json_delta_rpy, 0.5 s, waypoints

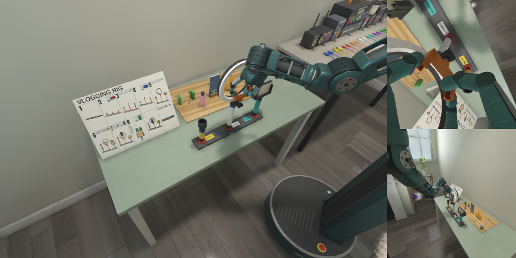R 578 91 289, 15 -11 -98, 5 99 -10, 56, tips 0 -53 152, -7 -4 134, -42 24 152. Base. Camera 441 785 846, 32 -57 -76, -87 -48 0

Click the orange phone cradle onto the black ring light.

{"arm": {"position": {"x": 1.3, "y": -0.2, "z": -13.2}, "rotation": {"roll": 0.5, "pitch": 1.5, "yaw": 0.9}, "grip": 0.28, "thumb": {"thumb_x": 0.0, "thumb_y": 47.4, "thumb_z": -16.6}, "index": {"index_x": 0.1, "index_y": 0.0, "index_z": -0.5}, "middle": {"middle_x": 52.7, "middle_y": -30.6, "middle_z": -32.2}}, "base": {"forward": -0.1, "left": 0.0, "turn_left": 0.0}}
